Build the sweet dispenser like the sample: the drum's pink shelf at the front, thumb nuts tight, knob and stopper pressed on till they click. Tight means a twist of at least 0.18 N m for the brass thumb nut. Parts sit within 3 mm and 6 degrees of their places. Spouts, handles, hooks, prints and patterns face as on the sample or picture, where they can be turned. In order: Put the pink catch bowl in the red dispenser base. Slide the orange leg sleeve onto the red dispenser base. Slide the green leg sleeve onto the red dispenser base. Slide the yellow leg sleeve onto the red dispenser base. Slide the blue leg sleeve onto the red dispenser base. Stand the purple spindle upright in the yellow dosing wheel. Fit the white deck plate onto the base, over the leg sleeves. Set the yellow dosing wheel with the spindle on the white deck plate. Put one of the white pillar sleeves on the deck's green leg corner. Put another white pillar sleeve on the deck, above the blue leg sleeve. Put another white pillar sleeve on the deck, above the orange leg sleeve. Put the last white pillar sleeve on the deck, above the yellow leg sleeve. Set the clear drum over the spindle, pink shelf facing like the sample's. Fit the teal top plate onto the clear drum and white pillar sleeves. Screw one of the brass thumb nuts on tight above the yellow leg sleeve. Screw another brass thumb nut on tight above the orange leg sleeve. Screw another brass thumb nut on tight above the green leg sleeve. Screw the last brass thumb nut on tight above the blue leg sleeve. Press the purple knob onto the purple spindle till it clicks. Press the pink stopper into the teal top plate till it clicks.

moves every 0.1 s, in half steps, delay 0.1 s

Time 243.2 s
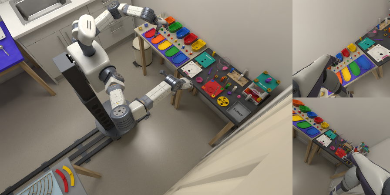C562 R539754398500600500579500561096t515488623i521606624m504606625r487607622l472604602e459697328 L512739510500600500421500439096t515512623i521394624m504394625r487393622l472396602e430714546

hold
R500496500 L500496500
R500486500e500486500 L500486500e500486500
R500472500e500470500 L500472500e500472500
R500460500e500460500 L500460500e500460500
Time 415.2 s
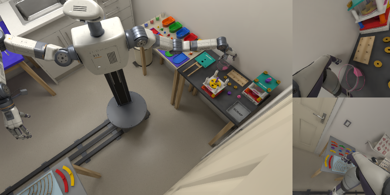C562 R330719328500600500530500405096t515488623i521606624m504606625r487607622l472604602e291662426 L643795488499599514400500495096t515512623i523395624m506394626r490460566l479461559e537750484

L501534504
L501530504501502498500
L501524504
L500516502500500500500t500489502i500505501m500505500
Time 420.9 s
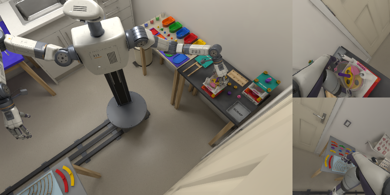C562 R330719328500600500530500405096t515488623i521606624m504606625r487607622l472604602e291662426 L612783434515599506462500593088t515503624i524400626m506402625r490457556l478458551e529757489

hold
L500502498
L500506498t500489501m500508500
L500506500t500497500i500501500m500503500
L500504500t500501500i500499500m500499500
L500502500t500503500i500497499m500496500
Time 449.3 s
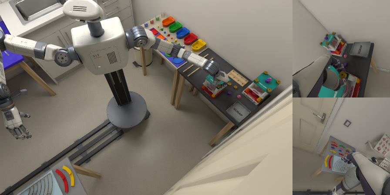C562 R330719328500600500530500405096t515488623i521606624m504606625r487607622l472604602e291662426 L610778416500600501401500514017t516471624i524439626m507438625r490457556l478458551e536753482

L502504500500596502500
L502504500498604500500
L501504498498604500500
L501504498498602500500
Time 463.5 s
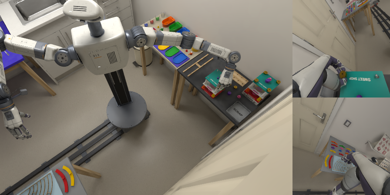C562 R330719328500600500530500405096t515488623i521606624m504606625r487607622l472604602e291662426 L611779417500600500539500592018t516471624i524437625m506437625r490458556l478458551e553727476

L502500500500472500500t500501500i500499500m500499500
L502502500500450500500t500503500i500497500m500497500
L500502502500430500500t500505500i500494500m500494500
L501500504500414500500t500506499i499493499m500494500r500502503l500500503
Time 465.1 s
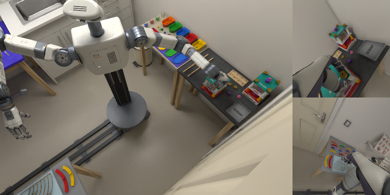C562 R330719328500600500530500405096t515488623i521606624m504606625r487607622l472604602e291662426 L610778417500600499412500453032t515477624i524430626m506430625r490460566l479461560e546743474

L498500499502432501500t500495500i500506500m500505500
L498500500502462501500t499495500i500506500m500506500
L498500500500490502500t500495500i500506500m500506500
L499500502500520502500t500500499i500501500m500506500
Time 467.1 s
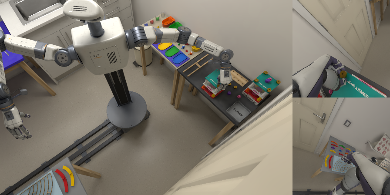C562 R330719328500600500530500405096t515488623i521606624m504606625r487607622l472604602e291662426 L611779416499600500508500600017t514470624i525437626m507439625r490458556l478459551e551726484

L500500500500554500500t502491498i498508498m499503499r499499499
L500500500500528498500m499502499r500499500
hold
L500500502l500500501
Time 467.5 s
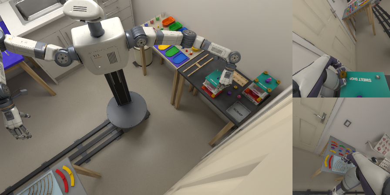C562 R330719327500600500530500405096t515488623i521606624m504606625r487607622l472604602e291662426 L611779416500600500539500592017t515471625i524437626m506440625r490457556l478458551e554725477

Lm500502500
Lt500494499i499506499m500501500
L500500500500496500500t500499500i500501500l500500499
L500500502500486500500t500502500i500499500m500498500
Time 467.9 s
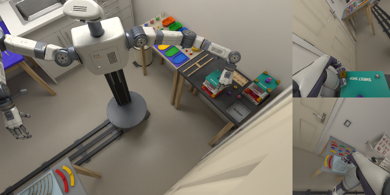C562 R330719328500600500530500405096t515488623i521606624m504606625r487607622l472604602e291662426 L611778416500600500537500593019t515471625i524436627m506439625r490457556l478458551e554725477

L500502502502468500500t500504500i500496500m500496500
L500502500502450501500t500506499i499492499m500493499r500501501l501500501
L500500500500430500500t500505500m500493500r500502503l500500503
L500498502500416498500i500496499r500503504l501501503e459528568
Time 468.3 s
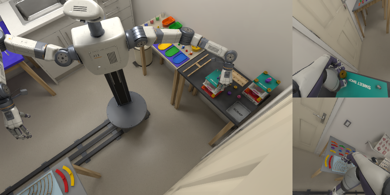C562 R330719328500600500530500405096t515488623i521606624m504606625r487607622l472604602e291662426 L611779417500600501495499600032t515477624i523429626m506431625r490458558l478459552e550726488

L499498504500412498500t500501500i500500499r500501506l501502505
L499498502498414500500i500501500r500501505l501501503
L498500500498416500500r500501503
L500502498500416500500r500500502l500500502
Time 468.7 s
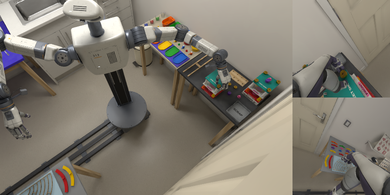C562 R330719328500600500530500405096t515488623i521606624m504606625r487607622l472604602e291662426 L611778417500600500442500582032t515477624i524429626m506430625r490460563l478460556e543730498

L500502500500416500500r500500502
L498500500500410500500
L498500500500404500500r500500502l500500502
L500500500500400500500r500500501
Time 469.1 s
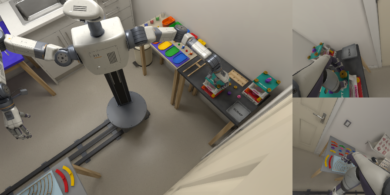C562 R330719328500600500530500405096t515488623i521606624m504606625r487607622l472604602e291662426 L610779417499600500404500529032t515477624i523429626m506430625r490460566l478460558e543732496

L500500500502394500500e535494435
L500500498502394501500l501501501e541486424
L500500500502402501500e540474422
L501498504502408501500t500495500i500506500m500505500e529490420
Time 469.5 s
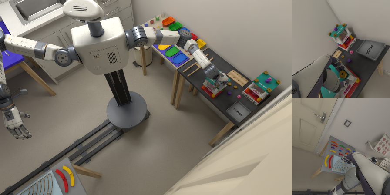C562 R330719328500600500530500405096t515488623i521606624m504606625r487607622l472604602e291662426 L610779417499600499411499455032t515477624i523429626m506430625r490460566l479461560e551730481

L503496503502422500500
L500500500500440500500t500495500i500506500m500505500
L498500499500470502500t500501500i500506500m500505500
L498502500502498501500t500501500i500506500m500505500
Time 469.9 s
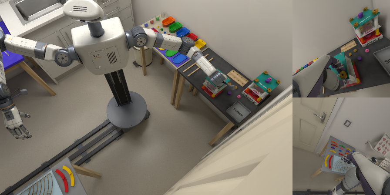C562 R330719327500600500530500405096t515488623i521606624m504606625r487607622l472604602e291662426 L610778417500600500438499421022t515473624i524436626m506436625r490460566l479461560e552734469

L500502502500524500500i500501499m500505500
L500500502500548500500t500496499i500503498m500501499
L500500500500570500500t501491498i499505498m500502498r500499498l500500498e495474569
L500500498498584500500r500500497e477502574
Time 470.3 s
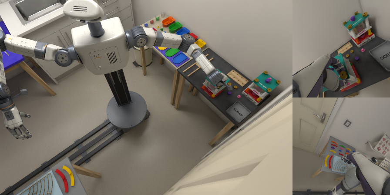C562 R330719328500600500530500405096t515488623i521606624m504606625r487607622l472604602e291662426 L610779417500600500416500445019t515473624i524438625m506439625r490460566l479461559e552730478

L500500500498594500500t500494499i499504499m500501499r500500497l501500497e468512578
L502500501500602500500i499506498m500502499r500500497
L502500500500606500500t500494499r500500497l501499497
L502500500498602500500t500492498i499507498m500503499r500500497
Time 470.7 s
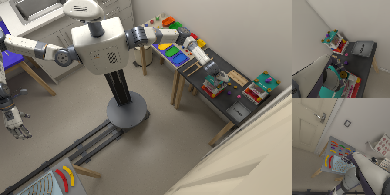C562 R330719328500600500530500405096t515488623i521606624m504606625r487607622l472604602e291663426 L611779417499600501401499516018t515471624i524437625m506439624r490460562l479461556e545731494

L500500500498598500500t500491498i499508498r500500497l500500498
L500500500498590499500r500500497l500500498
L500500500498584500500l500500498
L500500500498584500500r500499498l500499498
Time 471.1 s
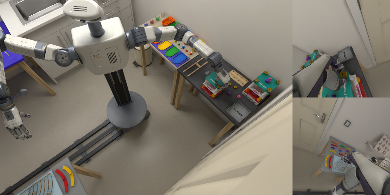C562 R330719328500600500530500405096t515488623i521606624m504606625r487607622l472604602e291663426 L611779417500600501434499575017t515471624i524437625m506439624r490460559l479460553e543729499

L502500500498584500500
L500500498499584502500
L500502498500582502500r499499499l500499499
L500502498500582502500
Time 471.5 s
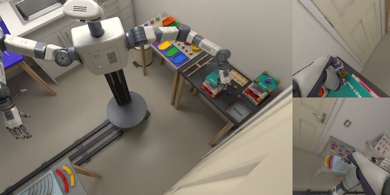C562 R330719328500600500530500405096t515488623i521606624m504606625r487607622l472604602e291662426 L611779416500600501498499600017t515471624i524438625m506440624r490459557l478459552e549726491

L500500500500576500500t500495499i499506499m500501500r500499499
L500500500498564500500r500498499
L500500500498544500500
L500500502500522500500i499506498
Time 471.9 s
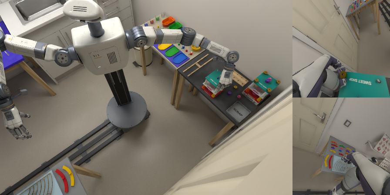C562 R330719327500600500530500405096t515488623i521606624m504606625r487607622l472604602e291662426 L611779416499600499538501592018t515471624i524438626m506439625r490457556l478459551e554723478

L500500502
hold
Lt500493498i499507498m500502499
L500500502500498500500t500496499i499504499m500501500
L500500502500496500500t500499500i500501500m500501500
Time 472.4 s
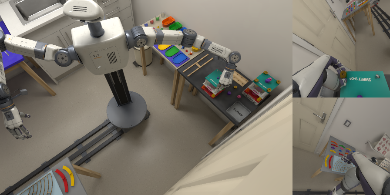C562 R330719328500600500530500405096t515488623i521606624m504606625r487607622l472604602e291662426 L611779416500600500539500592018t515471624i524437626m506439625r490457556l478459551e555723477

L502500500500484500500t500502500i500498500m500498500
L500502500500464500500t500504500i500496500m500496500e485512539
L499502502502446500500t500507500i500492500m500491500r500501502l500501502e472532552
L500500502502426500500r500503503l500501503e459544560
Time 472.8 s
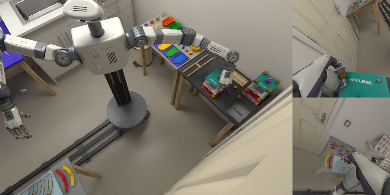C562 R330719328500600500530500405096t515488623i521606624m504606625r487607622l472604602e291662426 L611779417499600501515499599027t515475624i524433626m506434625r490457556l478459552e551726485

L502498501500414500500t500502500i500497499r500502506
L501496504498412499500t500499500r500501505l501501505e467514558
L499498502500414498500
L498500500500416500500r500500502l501501504
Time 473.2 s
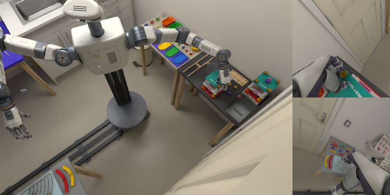C562 R330719328500600500530500405096t515488623i521606624m504606625r487607622l472604602e291662426 L611779417500600501459499591033t515477624i524430625m506430625r490459562l479460556e544730497

L498500499498418500500r500500502l500500502
L498502499500416500500r500500502l500500502
L498502500500410500500r500500502
L500500500500404500500e517504469
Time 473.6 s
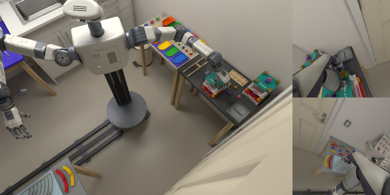C562 R330719328500600500530500405096t515488623i521606624m504606625r487607622l472604602e291662426 L610779417499600500410499543032t515477624i524430625m506430625r490460565l479461559e542733497

L500500500500398500500
L500498500502394500500
L500498498502394501500e538488420
L500500500502402501500e540476420
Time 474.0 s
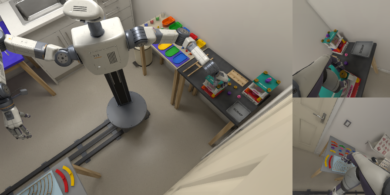C562 R330719328500600500530500405096t515488623i521606624m504606625r487607622l472604602e291662426 L610779417500600499403499477032t515477624i524430625m506430625r490460566l479461560e549732484

L503500503502412500500t500495500i500504500m500505500
L501498504502426500500e511516427
L498500499500448502500t500495500i500504500m500505500
L500500500500474502500t500496500i500504500m500505500
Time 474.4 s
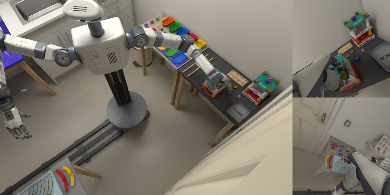C562 R330719328500600500530500405096t515488623i521606624m504606625r487607622l472604602e291662426 L610779417500600500433500426025t515473624i524433625m506434625r490460566l479461560e552733470

L500500500500502500500t500501500i500504500m500505500
L500500502500530500500i500504500m500505500
L501500504500552500500i500499500m500502500
L500500500500574500500t501494499i499501500m500501499e488488569
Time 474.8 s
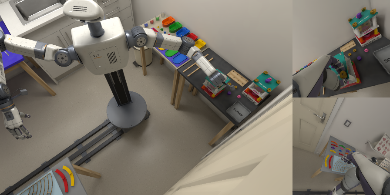C562 R330719328500600500530500405096t515488623i521606624m504606625r487607622l472604602e291662426 L610779417500600500427500431021t515474625i524437625m506439625r490460566l479461560e552731475

L500500498500590500500t501488498i499503499m500501499r500500498l500500498e473512573
L502500500498598500500t501487497i499504499m500503498r500500497l501500497
L504500501498604500500i499505498m500505498
L504500501500606500500t500490497i499506498r500500497l501499497
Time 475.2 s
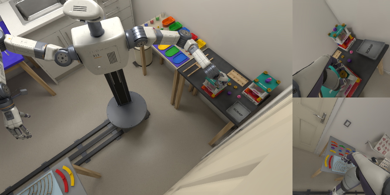C562 R330719328500600500530500405096t515488623i521606624m504606625r487607622l472604602e291662426 L610779417499600500400499493017t516470624i523436625m506439625r490460563l479461557e546731492

L504500499500602498500r500500497
L504500499498594499500l500500498
L502498500498588500500r500500497l500500498
L501498498498584500500
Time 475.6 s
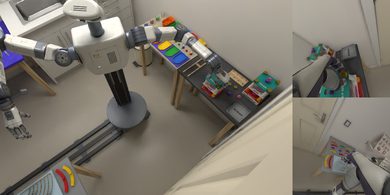C562 R330719328500600500530500405096t515488623i521606624m504606625r487607622l472604602e291662426 L611779417499600500421499561017t516470624i523436625m506440625r490460560l479460555e543729499

L501500498498586500500t499491498r500499497l500499498
L501500498500584498500
L501500498500584498500
L500500498500582500500t498490498m500503499r499499499l500499498
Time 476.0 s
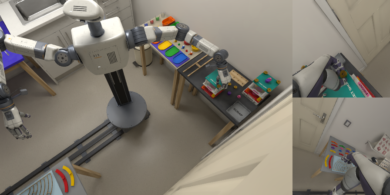C562 R330719328500600500530500405096t515488623i521606624m504606625r487607622l472604602e291662426 L611779417500600500480500598017t516470624i523436625m506440625r490459557l479459552e547727493

L499500496500578502500
L500500498500570502500
L500500500500562500500t499490497i500505499r500499499
L500498500500542500500
